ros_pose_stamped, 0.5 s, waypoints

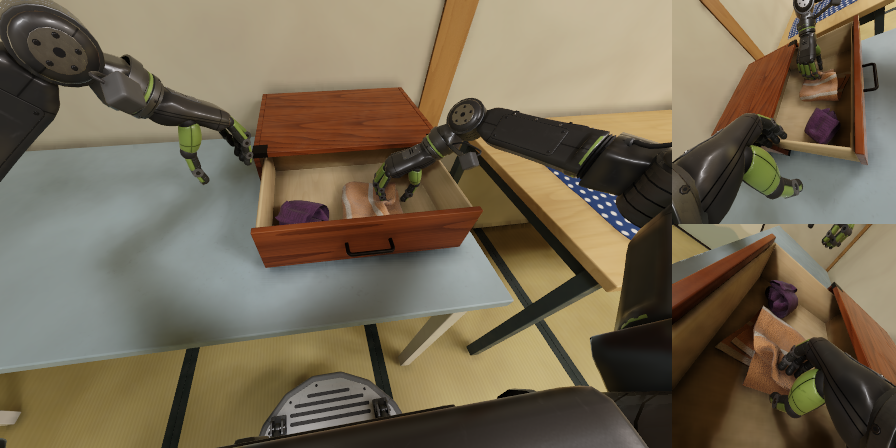R 522 -218 53, 0 4 -100, 18 98 4, 35, tips 15 22 124, 21 72 125, 4 72 125, -13 73 121, -28 75 109. L 482 135 208, 0 0 -100, -61 79 0, 66, tips 15 -6 125, 21 -87 126, 4 -87 125, -13 -87 122, -28 -90 109. Base. Head -8 49. Camera 99 -11 465, 65 -9 -76, -14 -99 0
right_pose: {position: {x: 0.5221, y: -0.2179, z: 0.0531}, orientation: {x: -0.092, y: -0.996, z: -0.020, w: 0.001}}
right_gripper: {position: 0.0353}
right_thumb: {thumb_x: 0.0145, thumb_y: 0.0215, thumb_z: 0.1243}
right_index: {index_x: 0.0212, index_y: 0.0718, index_z: 0.1254}
right_middle: {middle_x: 0.0040, middle_y: 0.0718, middle_z: 0.1252}
right_ring: {ring_x: -0.0129, ring_y: 0.0733, ring_z: 0.1215}
right_little: {little_x: -0.0279, little_y: 0.0753, little_z: 0.1092}
left_pose: {position: {x: 0.4819, y: 0.1354, z: 0.2078}, orientation: {x: -0.322, y: 0.947, z: 0.000, w: 0.002}}
left_gripper: {position: 0.0660}
left_thumb: {thumb_x: 0.0146, thumb_y: -0.0061, thumb_z: 0.1245}
left_index: {index_x: 0.0212, index_y: -0.0871, index_z: 0.1255}
left_middle: {middle_x: 0.0039, middle_y: -0.0871, middle_z: 0.1250}
left_ring: {ring_x: -0.0127, ring_y: -0.0875, ring_z: 0.1219}
left_little: {little_x: -0.0276, little_y: -0.0902, little_z: 0.1089}
base: {forward: 0.0000, left: 0.0000, turn_left: 0.000}
head: {pan: -0.140, tilt: 0.856}

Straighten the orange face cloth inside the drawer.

right_pose: {position: {x: 0.5226, y: -0.2135, z: 0.0527}, orientation: {x: -0.092, y: -0.996, z: -0.020, w: 0.001}}
right_gripper: {position: 0.0197}
right_thumb: {thumb_x: 0.0147, thumb_y: 0.0294, thumb_z: 0.1243}
right_index: {index_x: 0.0211, index_y: 0.0625, index_z: 0.1255}
right_middle: {middle_x: 0.0040, middle_y: 0.0633, middle_z: 0.1251}
right_ring: {ring_x: -0.0129, ring_y: 0.0644, ring_z: 0.1215}
right_little: {little_x: -0.0270, little_y: 0.0661, little_z: 0.1092}
left_pose: {position: {x: 0.4818, y: 0.1354, z: 0.2077}, orientation: {x: -0.322, y: 0.947, z: 0.000, w: 0.002}}
left_gripper: {position: 0.0663}
left_thumb: {thumb_x: 0.0147, thumb_y: -0.0058, thumb_z: 0.1245}
left_index: {index_x: 0.0212, index_y: -0.0873, index_z: 0.1255}
left_middle: {middle_x: 0.0040, middle_y: -0.0868, middle_z: 0.1254}
left_ring: {ring_x: -0.0126, ring_y: -0.0877, ring_z: 0.1219}
left_little: {little_x: -0.0274, little_y: -0.0903, little_z: 0.1091}
base: {forward: 0.0000, left: -0.0002, turn_left: 0.000}
